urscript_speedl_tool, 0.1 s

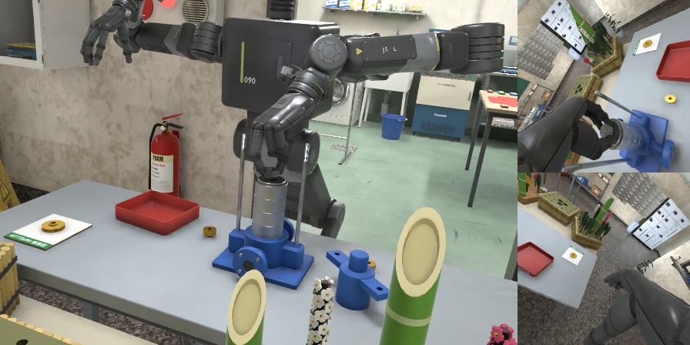R -375 131 1250, 0 100 0, -50 0 -86, 96, tips 15 -12 123, 21 106 124, 4 106 125, -13 107 122, -28 104 102. L 44 258 808, 8 99 -12, 86 0 52, 15, tips 16 -32 124, 25 -61 125, 5 -62 126, -10 -43 56, -22 -42 51. Base. Camera 455, 2 31 95, 100 -7 0

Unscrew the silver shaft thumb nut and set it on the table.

speedl(in_tool([0.000, 0.000, 0.000, 0.00, 0.00, 0.00]), a=5) # right
rq_move(0) # right
set_thumb([0.000, 0.000, 0.000]) # right
set_index([0.000, 0.000, 0.000]) # right
set_middle([0.000, 0.000, 0.000]) # right
set_ring([0.000, 0.000, 0.000]) # right
set_little([0.000, 0.000, 0.000]) # right
speedl(in_tool([0.002, -0.005, 0.002, -0.30, 0.03, -1.90]), a=5) # left
rq_move(254) # left
set_thumb([0.000, 0.000, 0.000]) # left
set_index([0.000, 0.000, 0.000]) # left
set_middle([0.000, 0.000, 0.000]) # left
set_ring([0.000, 0.000, 0.000]) # left
set_little([0.000, 0.000, 0.000]) # left
set_base([0.000, 0.000, 0.00])
